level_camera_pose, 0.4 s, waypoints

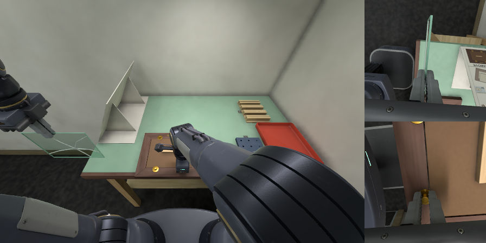R 2 558 261, 0 100 -1, 0 1 100, 11. L -434 341 276, 0 100 0, 0 0 100, 2. Base. Head 0 46. Camera 1451, 0 72 70, 100 0 0
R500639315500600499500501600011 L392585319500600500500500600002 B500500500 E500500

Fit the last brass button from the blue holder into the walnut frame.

R501639315500600499500501600000 L392585319500600500500500600000 E501500
